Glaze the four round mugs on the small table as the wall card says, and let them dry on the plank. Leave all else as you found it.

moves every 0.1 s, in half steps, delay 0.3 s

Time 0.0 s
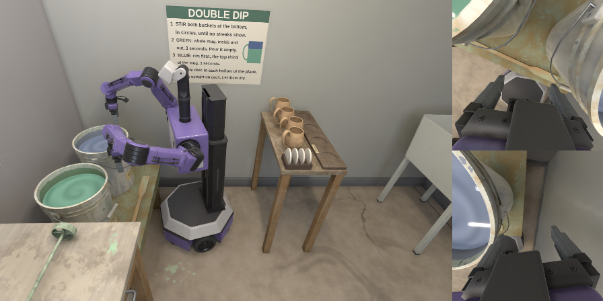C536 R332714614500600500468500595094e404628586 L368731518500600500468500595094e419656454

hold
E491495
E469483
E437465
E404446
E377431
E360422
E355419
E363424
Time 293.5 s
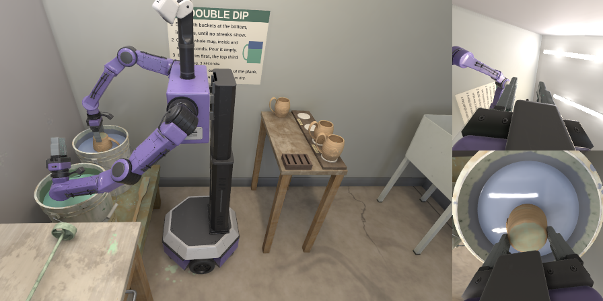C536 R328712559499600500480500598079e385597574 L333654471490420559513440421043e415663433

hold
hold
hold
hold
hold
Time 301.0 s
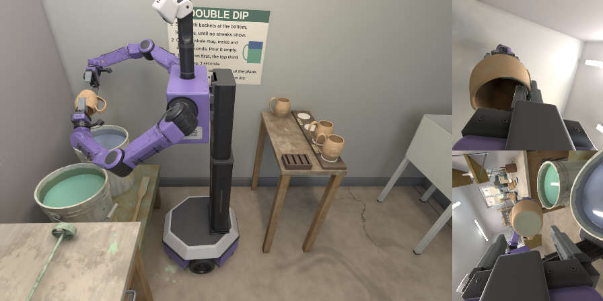C536 R327642571519530406494595529094e398601622 L333640535480448583510415449011e408656435

R500480407514504502500 L479488383461488479500
R500480409514504502500 L480490381462488477500
R501480411514504502500 L480490380462488477500
R500482418513502502500 L479490377464488478500
R501484434510502503500 L479488377463488480500
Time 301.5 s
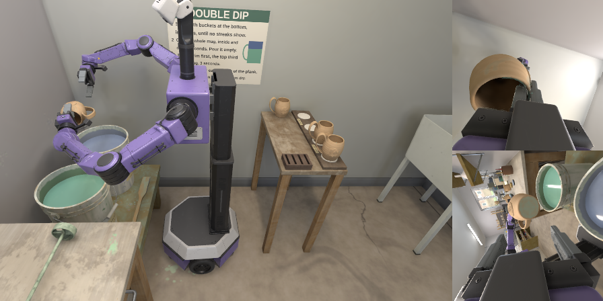C536 R327637557518538409492593537094e397594618 L329638510467477591499403475011e414639410

R499490455 L480490380463488480500
R501494476504500502500 L485490379462486477500
R502496492502500501500 L491492380462486477500e536432480
L503492379462486477500
L519494378462488477500
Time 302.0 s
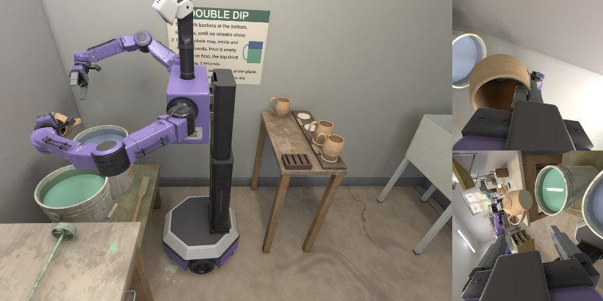C536 R326634541515546412492589545094e396587611 L325636484458510590483401503011e423617399

L537494378463486476500
L551494380463486476500
L560496380463486476500
L563496379463486475500
L564496380461486475500
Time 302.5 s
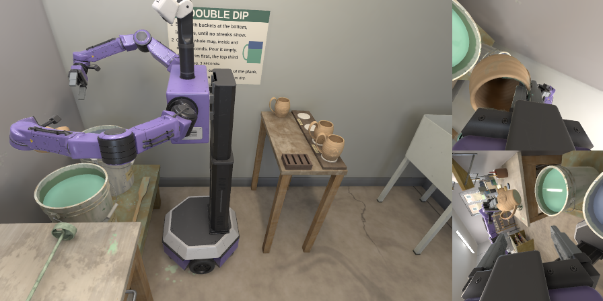C536 R326633540515547413492588546094e396587610 L326635458454541579465410527011e433603394

R500500500 L565496378462486473500e553490486
L565494378462486473500
L564494376462486473500
L564494376461486475500
L566494376461488475500
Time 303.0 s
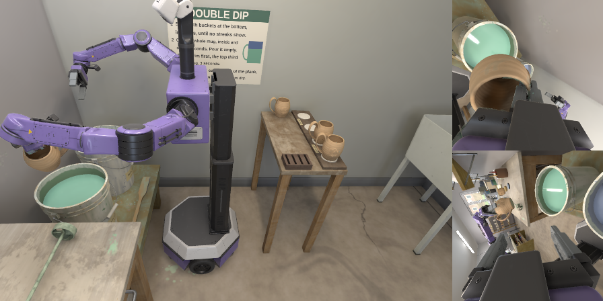C536 R326633540515547413492589546094e396587610 L339635432457569559446428544011e447597390

L564492382463488476500
L559490391467488477500
L546492413473490483500e512502497
L534494439480494486500e507502499
L518494467e500500500
